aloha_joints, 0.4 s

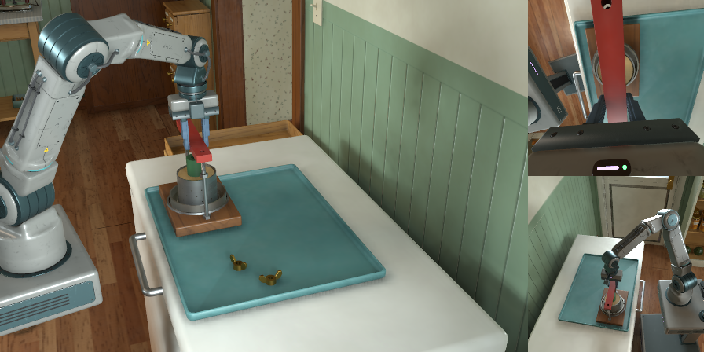R joints -119 -30 -96 111 -32 70 -45, 475 25 210, -1 0 -100, 98 -18 -1, 35. Torso joints 541. Camera -45 -1282 826, 42 79 -45, 88 -48 -2
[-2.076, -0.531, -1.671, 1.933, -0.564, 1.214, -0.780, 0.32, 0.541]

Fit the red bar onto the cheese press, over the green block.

[-2.089, -0.541, -1.689, 1.950, -0.578, 1.191, -0.770, 0.00, 0.541]
